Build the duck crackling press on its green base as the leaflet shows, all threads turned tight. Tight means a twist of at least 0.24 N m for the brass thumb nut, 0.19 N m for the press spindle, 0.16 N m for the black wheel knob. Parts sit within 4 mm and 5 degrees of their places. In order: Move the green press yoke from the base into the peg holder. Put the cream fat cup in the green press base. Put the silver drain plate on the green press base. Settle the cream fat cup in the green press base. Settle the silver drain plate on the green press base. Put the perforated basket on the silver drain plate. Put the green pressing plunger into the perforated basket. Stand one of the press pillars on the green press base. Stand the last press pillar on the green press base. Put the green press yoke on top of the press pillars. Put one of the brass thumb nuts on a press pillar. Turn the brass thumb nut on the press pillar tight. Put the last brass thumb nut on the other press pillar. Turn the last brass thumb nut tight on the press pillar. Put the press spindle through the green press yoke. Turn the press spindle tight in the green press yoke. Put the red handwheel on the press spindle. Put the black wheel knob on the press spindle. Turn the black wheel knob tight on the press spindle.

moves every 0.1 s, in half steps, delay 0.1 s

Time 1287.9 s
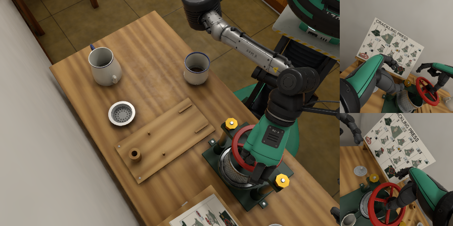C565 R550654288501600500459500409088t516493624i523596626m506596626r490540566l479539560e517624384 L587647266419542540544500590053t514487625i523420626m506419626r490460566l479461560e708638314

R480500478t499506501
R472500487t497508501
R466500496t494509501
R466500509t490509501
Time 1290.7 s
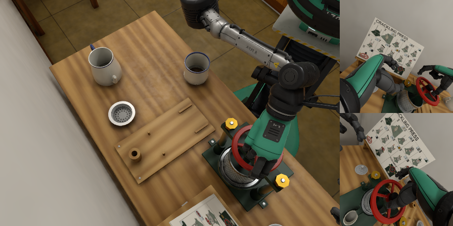C565 R551654292500600500459500409084t515497625i523596626m506596626r490540566l479539560e515624386 L587647266419542540544500590053t514487625i523420626m506419626r490460566l479461560e708637314

R501500514500468500500t500511500i500490500m500488500
R501500517500460500500t500510500i500490500m500488500
R501500517500452500500t500510500i500490500m500488500
R500498516500448500500t500510500i500490500m500495500
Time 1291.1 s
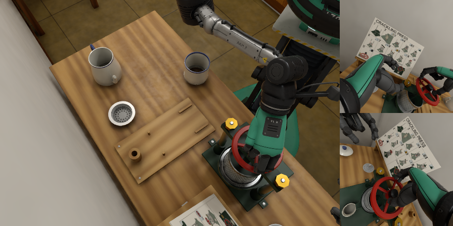C565 R552654295500600500483500401058t515510625i523584626m506581626r490540566l479539560e513626390 L587647266419542540544500590053t514487625i523420626m506419626r490460566l479461560e708637314

R501498514500438500500t500509500i500496500m500494500
R502498512500430500500t500503500i500495500
R500500510500432500500t500503500
R499500508499442498500t500508499i500493499m500495499r500500499l500501499
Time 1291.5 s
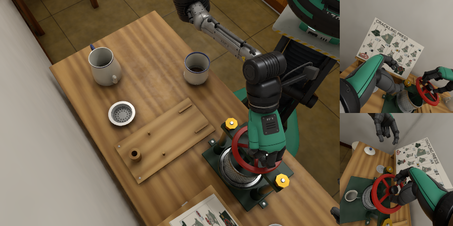C565 R552654298499600500529500404042t515518625i523575626m506574626r490540566l479539560e510628395 L587647266419542540544500590053t514487625i523420626m506419626r490460566l479461560e708638314

R501500507499456498500t500502500i500499500m500500499r500500501l500501500e500500500
R501498504500470500500m500501500r500500501
R500498503500484500500t500497500r500500501l500500501
hold
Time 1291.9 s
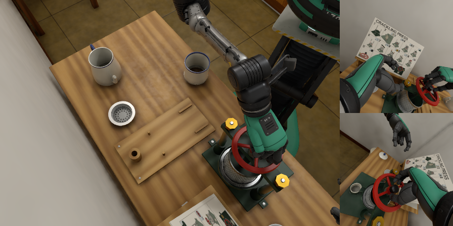C565 R552654299500600500555500416037t515521625i523573626m506573625r490540567l479540560e510628395 L587647266419542540544500590053t514487625i523420626m506419626r490460566l479461560e708637314

R500500500
hold
Rt500503500i500496500m500497500
Rt500509500i500490500m500491500
Rt500512500i500487500m500488500
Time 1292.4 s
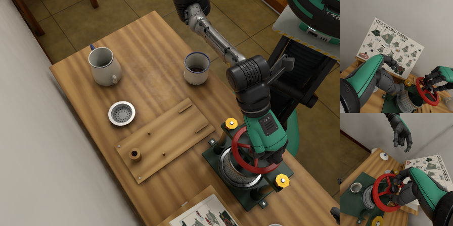C565 R552654299500600500555500417035t515522624i523571626m506572625r490540567l479539560e510628395 L587647266419542540544500590053t514487625i523420626m506419626r490460566l479461560e708637314

Rt500511500i500493500m500489500
Rt500499500i500495500m500497500
Rt501509497i500495498m500496497r500500498l500500499
Rt502519493i499491496m499492495r500500497l500500497
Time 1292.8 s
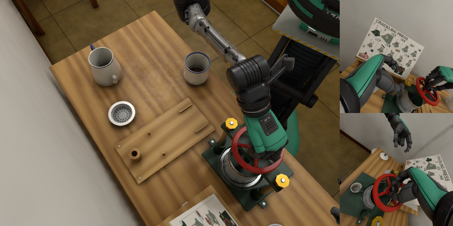C565 R552654299500600500555500417023t515526625i524563626m507565627r490540567l479539560e510628395 L587647266419542540544500590053t514487625i523420626m506419626r490460566l479461560e708637314

Rt502526491i498488495m499489494l501500497
Ri498489496r500500497
Rt501517495i499493498m500492497r500500497l501501498
Rl501500498
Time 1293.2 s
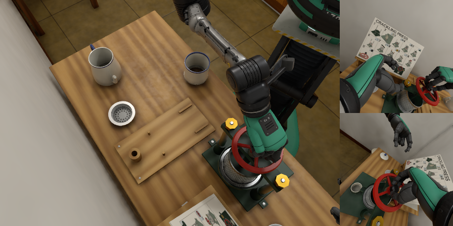C565 R552654299500600500555500417020t516528624i524561625m506564625r490540563l479539557e510628395 L587647266419542540544500590053t514487625i523420626m506419626r490460566l479461560e708637314

Rr500500497l500500498
Rl500500498
hold
Rr500501497l500501498
R500498500500512500500
R500498500500534500500
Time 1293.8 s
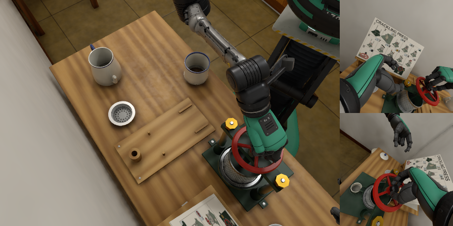C565 R552654299500600500555500417020t516528624i524561625m506564625r490540559l479540553e510628395 L587647266419542540544500590053t514487625i523420626m506419626r490460566l479461560e708637314

R500498500500552500500r500501498l500501498
R500498500500558500500
R500498500500556500500t501518495i498492498m499491497r499501499
R498498501500556500500t501516496r499502499
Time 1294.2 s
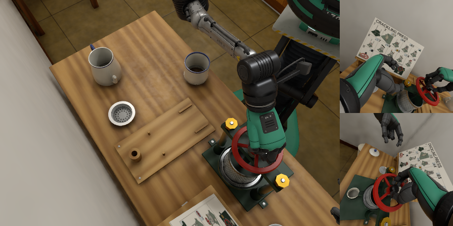C565 R552654299500600500527500404020t515528624i524561625m507565625r490541556l478541551e509627396 L587647266419542540544500590053t514487625i523420626m506419626r490460566l479461560e708637314

R498500501500558500500t502516495
R498500501500558500500
R498500501501558502500e511488478
R498498501501556502500
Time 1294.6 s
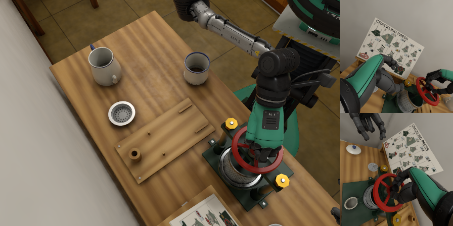C565 R552654299500600499486499401020t515529624i524562626m506565625r490543556l478542551e510626394 L587647266419542540544500590053t514487625i523420626m506419626r490460566l479461560e708637314

R497498503501556502500t501516495i498490496m500490496
R497500503500558500500t501519494i498489496m500489495
R498498504500558500500t500516495i498490496m500490496
R498498504500558500500t500519494i498489496m500489496
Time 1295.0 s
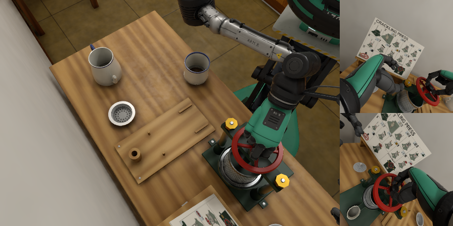C565 R552654298500600500448500415020t516529624i524562626m506565625r490543556l478542551e514625388 L587647266419542540544500590053t514487625i523420626m506419626r490460566l479461560e708637314

R498498504501556502500t501521493i498488496m500488495e531490462
R499498506501556502500t501522493
R499498506502558499500e531474465
R499498506502558499500e530458468
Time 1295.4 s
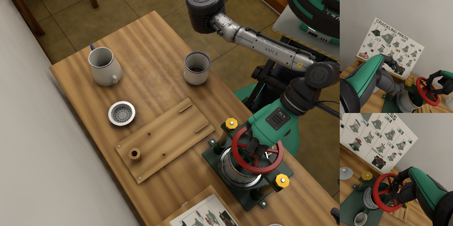C565 R552654298499600499418499443020t516529624i525562625m507565625r490543556l478542551e520624380 L587647266419542540544500590053t514487625i523420626m506419626r490460566l479461560e708638314

R499498506500558500500e532454469
R499498506500556500500e536460468
R499498506502544499500e528466477
R501498507502524499500
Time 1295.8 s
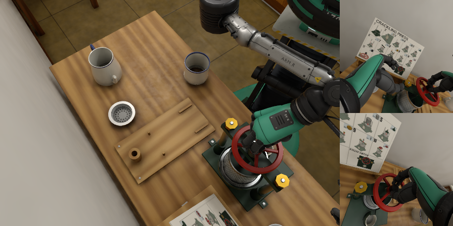C565 R551654298499600499402499481020t515529624i525562625m507565625r490543556l478542551e527615374 L587647266419542540544500590053t514487625i523420626m506419626r490460566l479461560e708638314

R499498508
hold
Rt504522493m498486495
R501498504500500500500
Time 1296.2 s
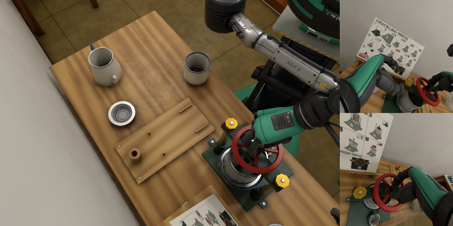C565 R551654298499600499400499491020t514529624i525561625m507566625r490543556l478542551e529613372 L587647266419542540544500590053t514487625i523420626m506419626r490460566l479461560e708638314

hold
Rt505522492
R499498506
Rt503514496i498493498m500492497
Rt500502500i500499500m500499500
Rt500499500i500501500m500501500
Rt500499500i500502500m500501500
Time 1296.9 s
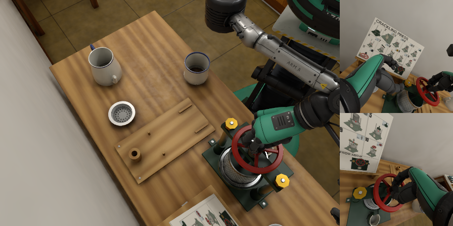C565 R551654298499600498400499491021t514528624i525562626m507566626r490543556l478542551e529613372 L587647266419542540544500590053t514487625i523420626m506419626r490460566l479461560e708638314

Rt500499500i500502500m500502500
Rt500498500i500502500m500503500
Rt500493500i500509500m500507500r500498502l500499502
Rt501493500i500511499r500499504l500499503
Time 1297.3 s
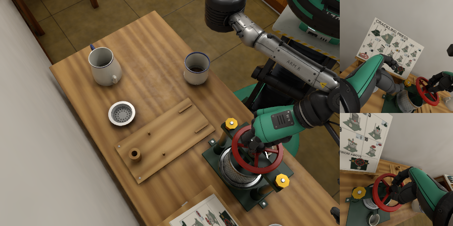C565 R551654299499600499400499491026t514526624i525565626m507568626r490543556l478542551e529613372 L587647266419542540544500590053t514487625i523420626m506419626r490460566l479461560e708638314

Rt501496500i499508500r500498507l501497504
Ri499502500l501499505
Rr500500504
Ri499499500r500500502l500500503
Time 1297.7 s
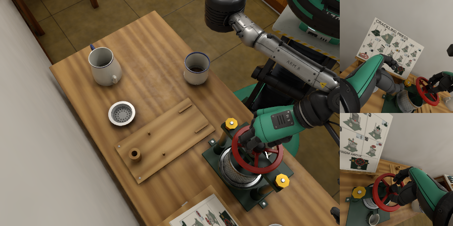C565 R551654299499600499400499491040t515520624i525574626m507574626r490541562l479539555e529613372 L587647266419542540544500590053t514487625i523420626m506419626r490460566l479461560e708638314

Rr500500502
Rr500500502l500500502
Rr500500502
hold
Rr500499501
R500500500500492500500
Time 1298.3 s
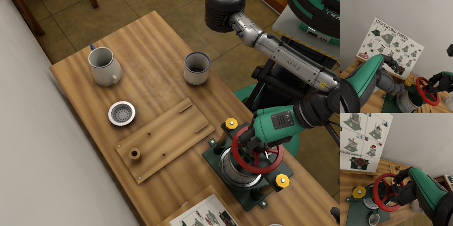C565 R551654299499600499400499491039t515520624i524574626m507574626r490541566l478539559e529613372 L587647266419542540544500590053t514487625i523420626m506419626r490460566l479461560e708638314

R502498499500476500500e486474511
R502498499500456500500e472456525
R501498502500438500500e456458544
R500500503502424499500
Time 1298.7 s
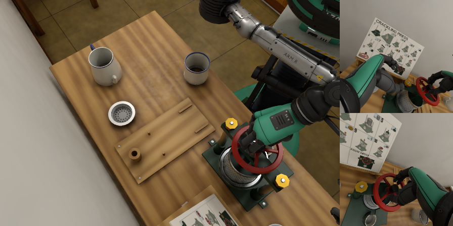C565 R552654298499600499405499469039t515520624i524574626m507574626r490540566l478539559e526608375 L587647266419542540544500590053t514487625i523420626m506419626r490460566l479461560e708638314

R500498503502418499500
R500498503502420499500
R498498501499432498500
R498498501499444498500
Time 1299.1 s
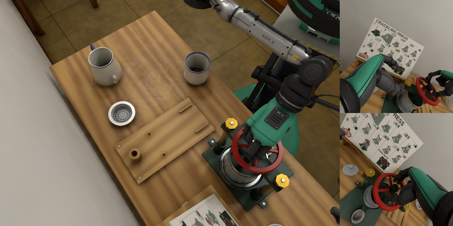C565 R552654299500600500436500423039t515520624i524574626m507574626r490540566l478539559e516607385 L587647266419542540544500590053t514487625i523420626m506419626r490460566l479461560e708638314

R500498500500460500500
R500498500500474500500
hold
hold
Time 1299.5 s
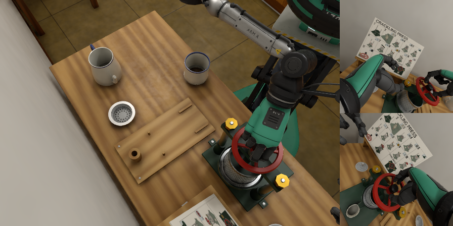C565 R552654299500600500458500409039t515520624i524574626m507574626r490540566l478539559e511609391 L587647266419542540544500590053t514487625i523420626m506419626r490460566l479461560e708638314

hold
Rt500502500i500498500m500497499
Rt500507500i500492500m500491499
Rt500512500i500487500m500487500
Rt500512500i500488500m500489500
Rt501503499i500499499m499499499r500500499
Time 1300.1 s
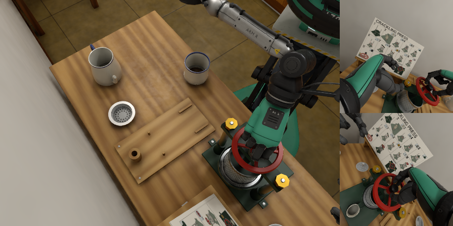C565 R552654299500600500458500409026t515526624i524566626m507567626r490540566l478539559e511609392 L587647266419542540544500590053t514487625i523420626m506419626r490460566l479461560e708638314

Rt501510496i499497497m499496496r500500497l501500498
Rt502519493i498493496m499492495
Rt502521493i498490497m500490496r500500497l501500497
Rt502521493i498489497m500489496r500500497
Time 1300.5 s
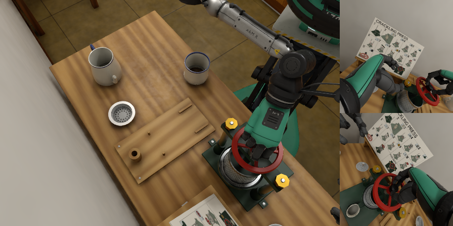C565 R552654299500600500458500409021t515529624i524565625m506566625r490540564l479539558e511609392 L587647266419542540544500590053t514487625i523420626m506419626r490460566l479461560e708638314

Rl501500498
Ri499489497r500500497l500501498
Rl500500498
Rr500501497l500500498
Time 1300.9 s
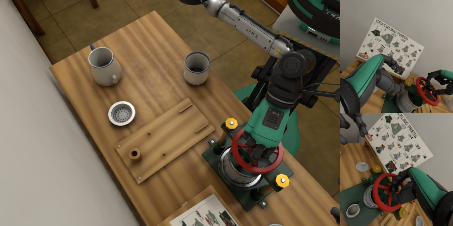C565 R552654299500600500458500409021t514529624i524564625m507566625r490540561l479540555e511609392 L587647266419542540544500590053t514487625i523420626m506419626r490460566l479461560e708638314

Rr500501497l500501498
hold
hold
Rr500501499l500501498
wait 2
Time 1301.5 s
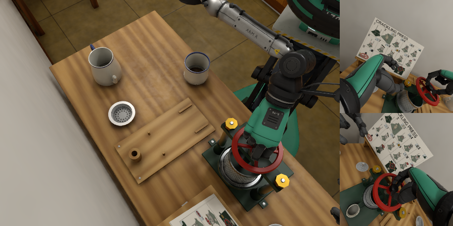C565 R552654299500600500458500409020t515529624i524564625m507565625r490541557l478542551e511609392 L587647266419542540544500590053t514487625i523420626m506419626r490460566l479461560e708638314

R501496502500522500500r500501499
R500496503500546500500
R498498501500558500500
R498498501500558500500
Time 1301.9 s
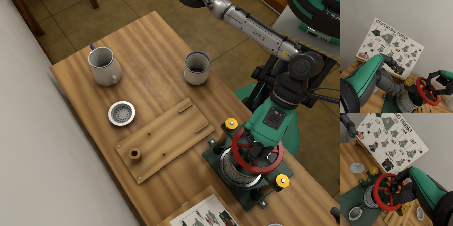C565 R552654299500600500441500420020t512530623i524563625m507566625r490542556l478542551e513609389 L587647266419542540544500590053t514487625i523420626m506419626r490460566l479461560e708638314

R498498504501558502500t507521493m499488496r499501500
R498498504501556502500e537492460
R497498505501544502500
R497496505500530500500t511520493m498487495
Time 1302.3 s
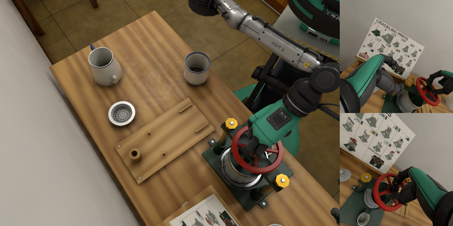C565 R552654298500600500414500449019t509530623i525562625m507567625r490543556l478542551e519608381 L587647266419542540544500590053t514487625i523420626m506419626r490460566l479461560e708638314

R500498503500498500500
hold
Rt513521493i497491497
hold
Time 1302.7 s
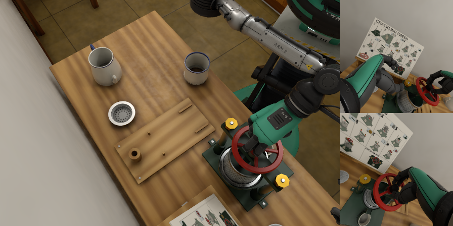C565 R552654299500600499413499450019t511531623i525563625m506566625r489543556l478542551e520608380 L587647266419542540544500590053t514487625i523420626m506419626r490460566l479461560e708638313

hold
Rt511518495i497491497m500489496
Rt505507498i499496499m500495498
Rt500499500i501500500m500501500
Rt500499500i500501500
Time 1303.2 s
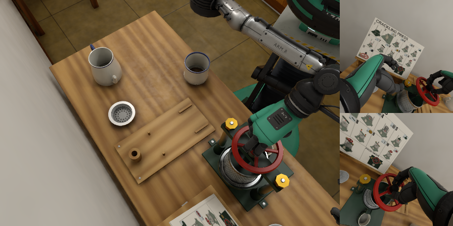C565 R552654298500600499414499450020t511530623i525563625m506567625r489543556l478542551e520608380 L587647266419542540544500590053t514487625i523420626m506419626r490460566l479461560e708638314

Rt500499500i500502500m500502500
Rt500498500i499502500m500502500
Rt501495500i500505500m500504500
Rt502493501i499509500m500505500r500500503l500499501
Rt503494501i499508500r501497506l501498505 L500500500
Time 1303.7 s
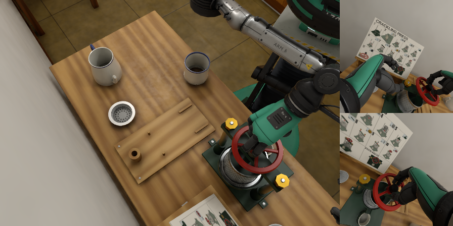C565 R552654299500600500413500450027t510526623i525567625m506570625r489543556l478542551e520608380 L587647266419542540544500590053t514487625i523420626m506419626r490460566l479461560e708638314

Rt503496501i499504500r500499504l500498504
Rr500497504l501499506
Rt502499500r500498503
Rr500499503l501499504
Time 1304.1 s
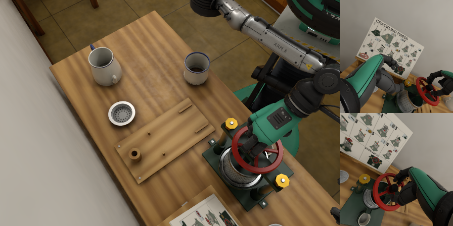C565 R552654299500600500413500450039t514520625i524574625m506574625r490541561l478540555e520608380 L587647266419542540544500590053t514487625i523420626m506419626r490460566l479461560e708638314

Rr500500502l500500502
hold
Rt500498500i500501500m500502500r500501502
R500490500t500493500i500507500m500507500
R500478503t500490500i500510500m500510500
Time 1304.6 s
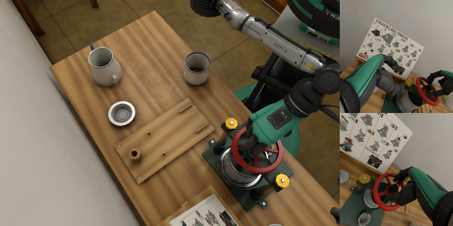C565 R552654299500600500413500450041t515519624i524574625m506575625r490540566l478539559e520608380 L587647266419542540544500590053t514487625i523420626m506419626r490460566l479461560e708638314

R500470503
R498470501t500495500
R483476514492498493500
R460484530481494487500
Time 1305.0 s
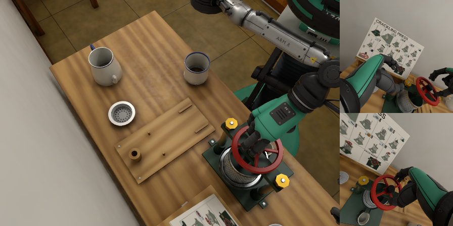C565 R552648299500600499413500450059t515510624i524584625m506584625r490540566l478539559e521606380 L587647266419542540544500590053t514487625i523420626m506419626r490460566l479461560e708638314

R428492548470492478500e414524613
R404494560459490471500e407536658
R394496566455488467500e421544685
R392496564456488468500e449544688
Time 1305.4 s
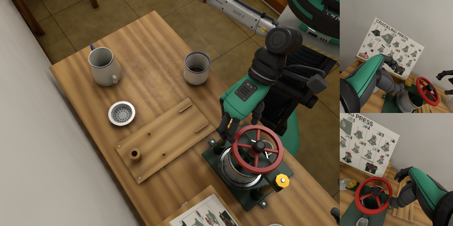C565 R537646308517596476417501445060t515510624i524584625m506584625r490540566l478539559e506610402 L586647266419542540544500590053t514487625i523420626m506419626r490460566l479461560e708638314

R403498555460490473500e476534671
R418500545466492476500e497522639
R438498532473494483500
R455498524483496488500
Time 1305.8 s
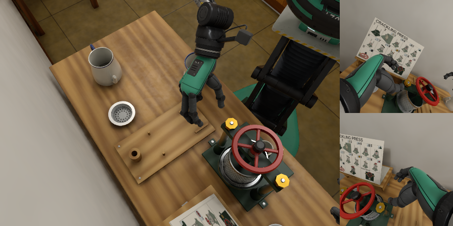C565 R518645318536581454421500439060t515510624i524584625m506584625r490540566l478539559e499617436 L587647266419542540544500590053t514487625i523420626m506419626r490460566l479461560e708638314

R474502513492498493500
L500500500
R500500500499500498500
hold
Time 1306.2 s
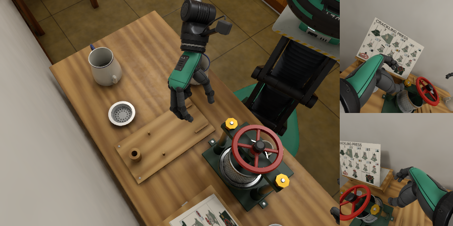C565 R514645320540577450422500437060t515510624i524584625m506584625r490540566l478539559e501618445 L586647266419542540544500590053t514487625i523420626m506419626r490460566l479461560e708638314

hold
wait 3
R499502498
hold
R500500500
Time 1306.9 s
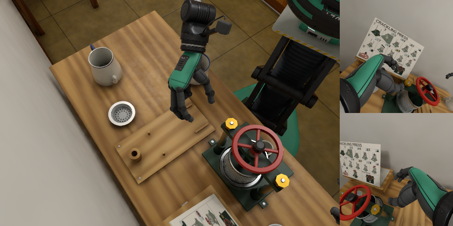C565 R514645320541576450422500437060t515510624i524584625m506584625r490540566l478539559e501618445 L587647266419542540544500590053t514487625i523420626m506419626r490460566l479461560e708638314

hold
hold
hold
hold
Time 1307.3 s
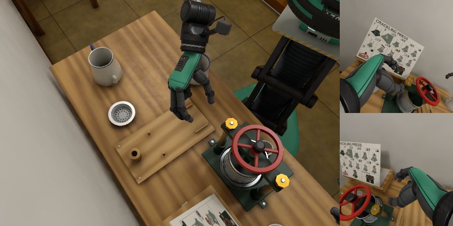C565 R514646320541576450422500437060t515510624i524584625m506584625r490540566l478539559e501618445 L587647266419542540544500590053t514487625i523420626m506419626r490460566l479461560e708638314

hold
hold
hold
hold
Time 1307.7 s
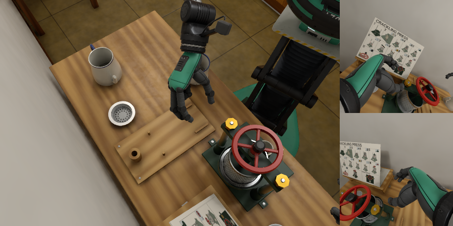C565 R514645320541576450422500437060t515510624i524584625m506584625r490540566l478539559e501618445 L587647266419542540544500590053t514487625i523420626m506419626r490460566l479461560e708638314

done
